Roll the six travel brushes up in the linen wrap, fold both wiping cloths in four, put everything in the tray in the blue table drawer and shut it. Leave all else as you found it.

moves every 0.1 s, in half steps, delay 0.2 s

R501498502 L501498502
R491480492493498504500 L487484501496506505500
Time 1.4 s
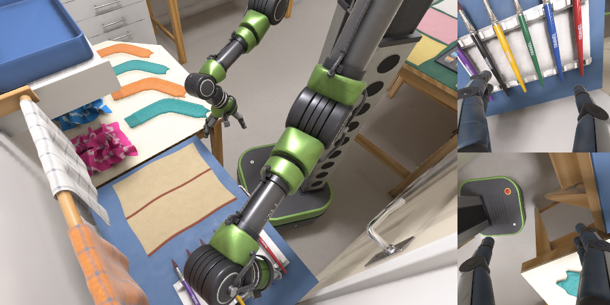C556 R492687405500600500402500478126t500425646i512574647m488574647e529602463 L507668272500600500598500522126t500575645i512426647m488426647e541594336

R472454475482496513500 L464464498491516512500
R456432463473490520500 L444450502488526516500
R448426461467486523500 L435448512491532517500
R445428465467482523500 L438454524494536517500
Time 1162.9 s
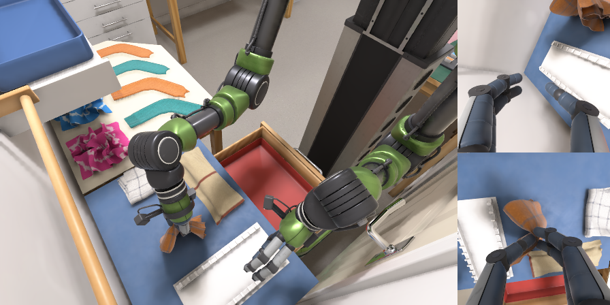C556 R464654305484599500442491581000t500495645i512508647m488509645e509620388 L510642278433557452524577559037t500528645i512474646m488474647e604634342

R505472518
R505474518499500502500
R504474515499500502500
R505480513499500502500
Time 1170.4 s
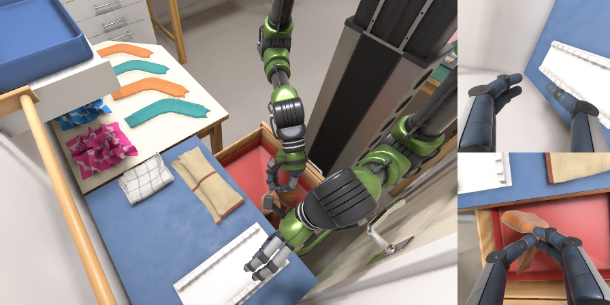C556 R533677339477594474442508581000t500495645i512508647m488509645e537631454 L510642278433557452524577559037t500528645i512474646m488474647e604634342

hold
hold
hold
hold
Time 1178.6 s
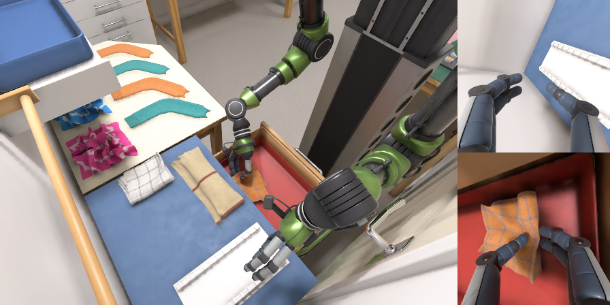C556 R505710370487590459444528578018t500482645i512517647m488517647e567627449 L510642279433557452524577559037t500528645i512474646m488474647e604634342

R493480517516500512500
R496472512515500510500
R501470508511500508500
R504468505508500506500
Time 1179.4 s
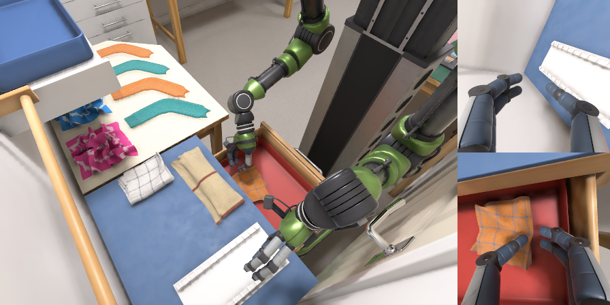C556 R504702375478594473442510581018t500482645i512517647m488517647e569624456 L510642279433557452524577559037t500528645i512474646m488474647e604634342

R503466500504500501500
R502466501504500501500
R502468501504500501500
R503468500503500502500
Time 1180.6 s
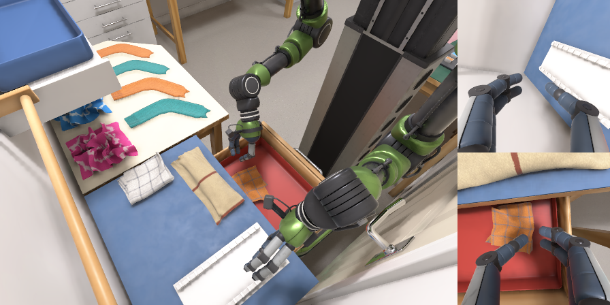C556 R505684375475595480442502581018t500482645i512517647m488517647e568622462 L510642279433557452524577559037t500528645i512474646m488474647e604634342

R503470500
R503476500502500501500
R502482501
hold
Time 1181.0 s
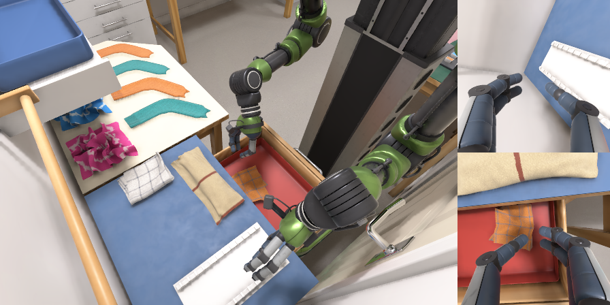C556 R505678375475595481442501581018t500482645i512517647m488517647e567622463 L510642279433557452524577559037t500528645i512474646m488474647e604634342

hold
hold
B499499500
B493493500
B483483501
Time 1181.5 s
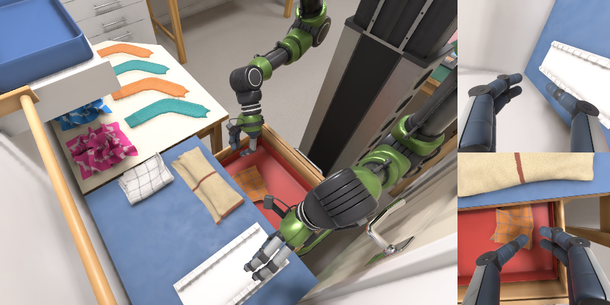C556 R505677375475595482442500581018t500482645i512517647m488517647e567622463 L510642279433557452524577559037t500528645i512474646m488474647e604634342

R503498507500500500500 B473472501
B467466500
B467466500
B472472500
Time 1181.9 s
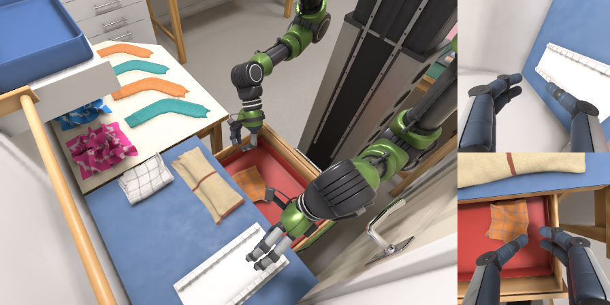C556 R506677383475595482442500581018t500482645i512517647m488517647e569622472 L511643286433558453524576560037t500528645i512474646m488474647e606634352

B482482500
hold
hold
hold
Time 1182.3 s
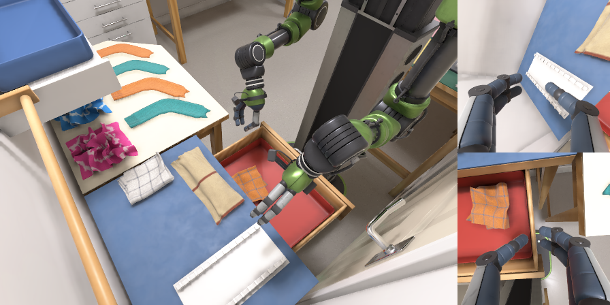C556 R510677403475595481442501581018t500482645i512517647m488517647e571623489 L515641307433557452524577559037t500528645i512474646m488474647e608634369

hold
hold
hold
hold
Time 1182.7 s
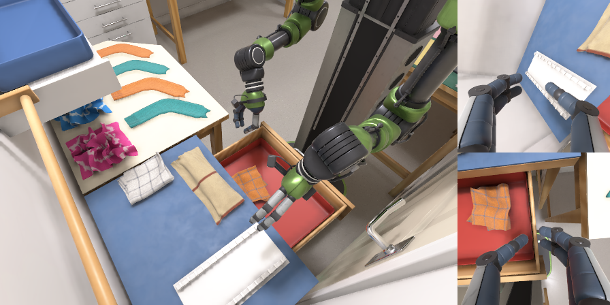C556 R509677400475595482442500581018t500482645i512517647m488517647e571622488 L514642303433558452524577560037t500528645i512474646m488474647e608634368

hold
hold
R501502491t500493500i500507500m500507500
R504502483t500485500i500515500m500515500
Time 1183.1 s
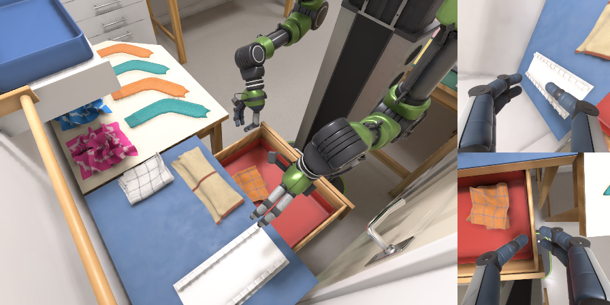C556 R509677401475595482442500581018t500482645i512517647m488517647e571622489 L514642305433557452524577559037t500528645i512474646m488474647e608634368

R508504471501500498500t500482500i500518500m500518500
R509506460
R510508451502500497500
R511510446
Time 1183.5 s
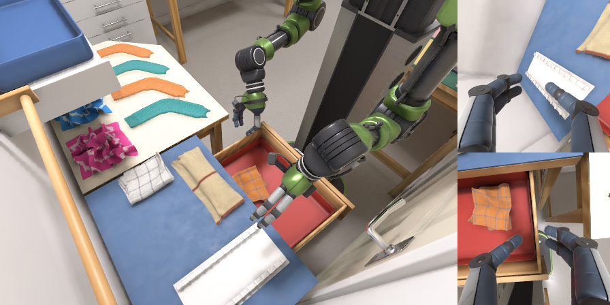C556 R510678397475595483442500581047t500467646i512531647m488531647e566624489 L514642304433557452524577559037t500528645i512474646m488474647e608634368

R512508442
R513510443501500498500
R513510443501500496500
R512512445
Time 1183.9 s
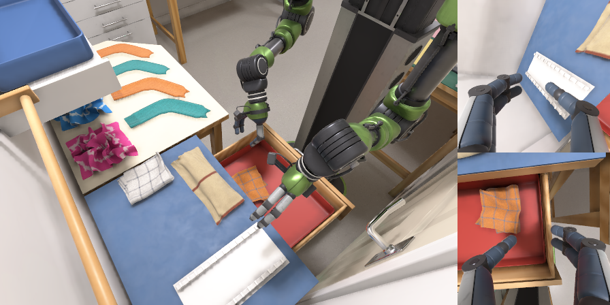C556 R511679389476596484442499581055t500463645i512535647m488536647e559627486 L514642304433557452524577559037t500528645i512474646m488474647e608634368

R509516445501500496500
R508520447502500497500
R505528452502500497500
R504534456502500497500
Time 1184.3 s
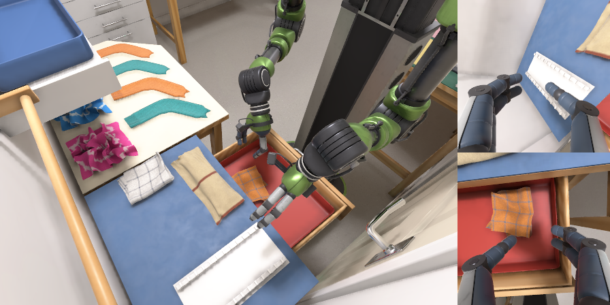C556 R514682378478596485442500582055t500463645i512536647m488536647e552630479 L514642304433557452524577559037t500528645i512474646m488474647e608634368

R502540462502500497500
R501544464501500496500
R499546467501500496500
R500548473503500495500
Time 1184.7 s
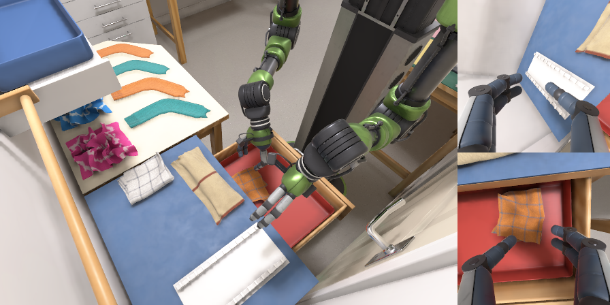C556 R514689369480597487442499582055t500463645i512536647m488536647e546633470 L514642304433557452524577559037t500528645i512474646m488474647e608634368

R499550477
R499554484502500497500
R499554492501500496500
R500550497501500496500
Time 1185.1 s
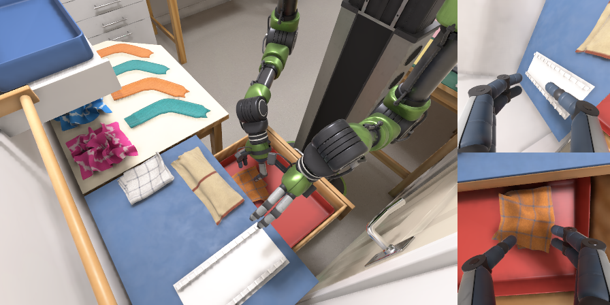C556 R514697364483598489442499582055t500463645i512536647m488536647e544634465 L514642304433557452524577559037t500528645i512474646m488474647e608634368

R498540499
R499528502501500498500
R500514500
hold
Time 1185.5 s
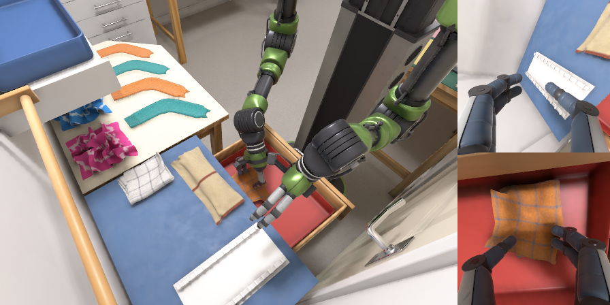C556 R514706363485598490442500582055t500463645i512536647m488536647e543634462 L514642304433557452524577559037t500528645i512474646m488474647e608634368

R502500501
hold
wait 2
R502500501
R502504501
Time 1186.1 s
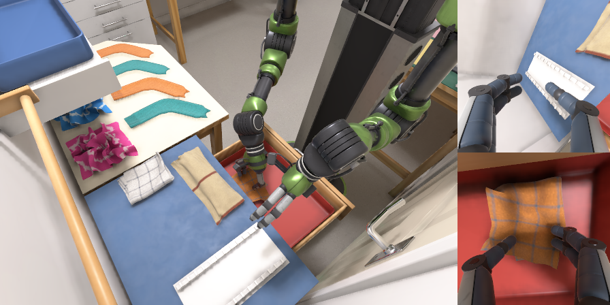C556 R514708363486598490442500582055t500463645i512536647m488536647e543634461 L514642304433557452524577559037t500528645i512474646m488474647e608634368

R502508501
R500510500
R500510500
R500512500
R502512501
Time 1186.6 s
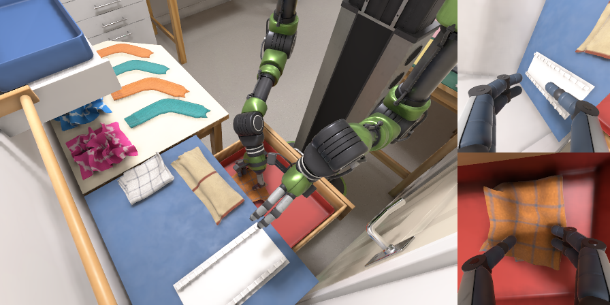C556 R514710363486598490442500582055t500463645i512536647m488536647e543634461 L514642304433557452524577559037t500528645i512474646m488474647e608634368

R500512503
R500508503
R502506501
R502504501
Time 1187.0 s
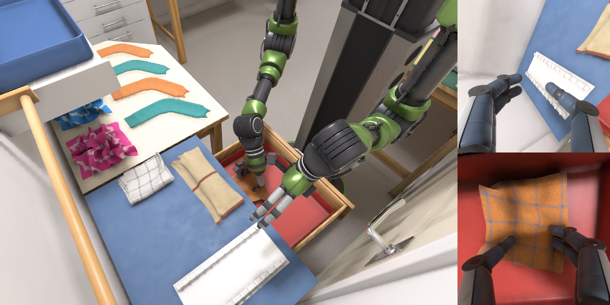C556 R514712363486598490442500582055t500463645i512536647m488536647e542634460 L514642304433557452524577559037t500528645i512474646m488474647e608634368

hold
hold
hold
R502500501501500498500
R502502501
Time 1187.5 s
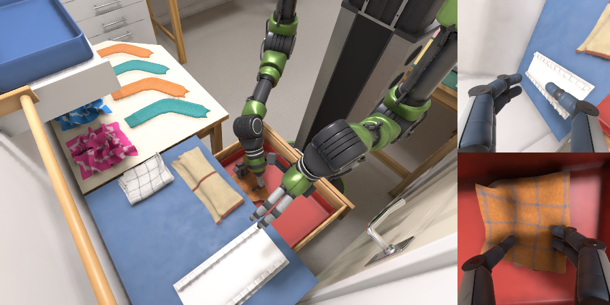C556 R514713363486598490442500582055t500463645i512536647m488536647e542634460 L514642304433557452524577559037t500528645i512474646m488474647e608634368

R503504502502500497500
R503506502502500497500
R503506502502500497500
R502506504502500497500
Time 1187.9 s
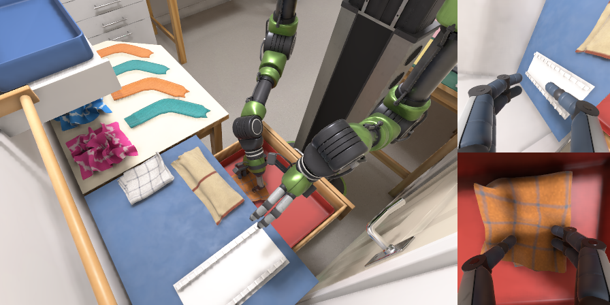C556 R514713363487599491442500582055t500463645i512536647m488536646e542634459 L514642304433557452524577559037t500528645i512474646m488474647e608634368

hold
hold
R502504501m500500501
hold
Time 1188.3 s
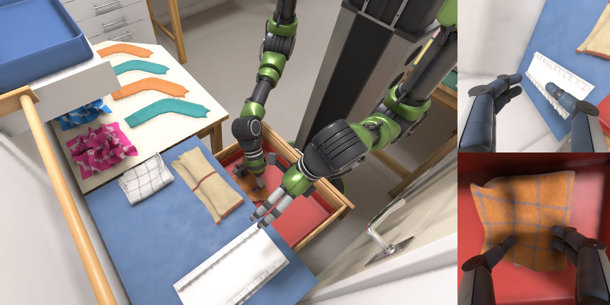C556 R514713363488599493442499582055t500463645i512536647m488536646e542634458 L514642304433557452524577559037t500528645i512474646m488474647e608634368

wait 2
R505504503
R508504503
R513504506
R517504507
R521504508t500499501
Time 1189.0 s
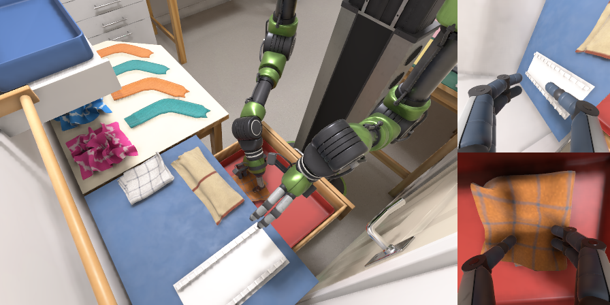C556 R515713363488599493442499582055t500463645i512536647m488536646e542634459 L514642304433557452524577559037t500528645i512474646m488474647e608634368

R521504508
R523504509
R523504509
R523504509
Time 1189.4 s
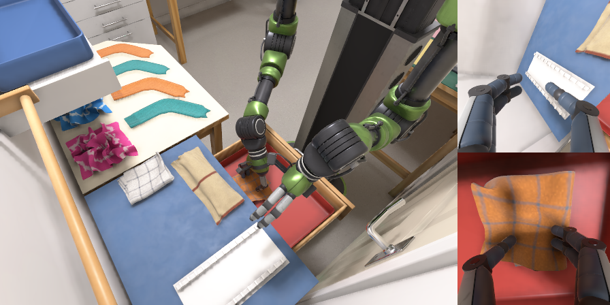C556 R517713364488599493442499582056t500463646i512536647m488535646e542634460 L514642304433557452524577559037t500528645i512474646m488474647e608634368

R523504509m500501501
R524504507
R523504509
R523504509t500500499
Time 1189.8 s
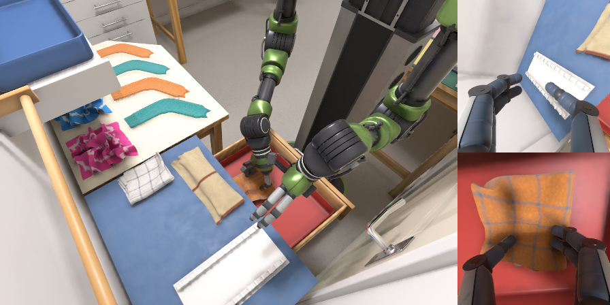C556 R521713365488599493442499582056t500463646i512536647m488536647e543634462 L514642304433557452524577559037t500528645i512474646m488474647e608634368

R523504509
R523504509
R523504509498500499500
R523504509
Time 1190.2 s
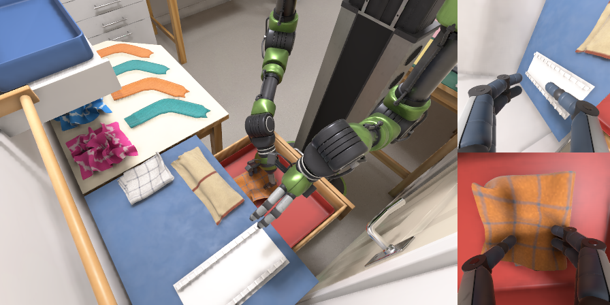C556 R525713366488599493442499582055t500463645i512536647m488536647e543634464 L514642304433557452524577559037t500528645i512474646m488474647e608634368

R521504508
R518504505
R514504505
hold
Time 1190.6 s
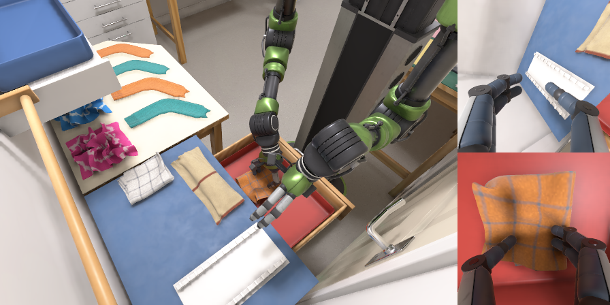C556 R529713367488599493442499581056t500463645i512536647m488536647e543633467 L514642304433557452524577559037t500528645i512474646m488474647e608634368

hold
Rt500499501
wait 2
R502498504t500501500i500499500m500498500
R500492503t500503499i500497499m500497499
R500482503t500507499i500495499m500495499
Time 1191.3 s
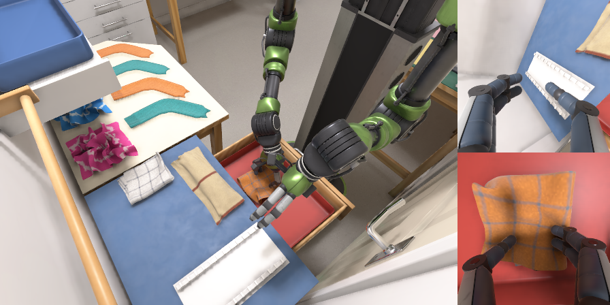C556 R529713367488599492442499581056t500463646i512536647m488536647e543633467 L514642304433557452524577559037t500528645i512474646m488474647e608634368

R497470500t500508498i500494499m500494499
R493464500t500505499m500496500
R487464501t500496501i500503501m500503501
R478468499
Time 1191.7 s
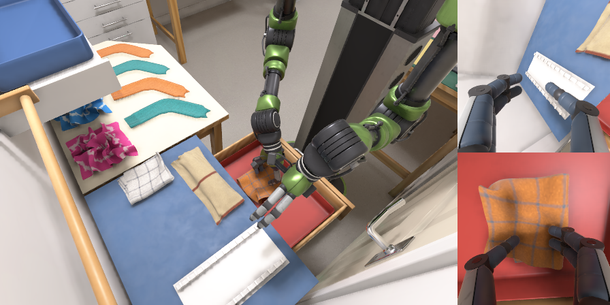C556 R529710368489599492442500582044t500470644i512531646m488531646e543633468 L514642304433557452524577559037t500528645i512474646m488474647e608634368

R474474499
R481486499
hold
hold
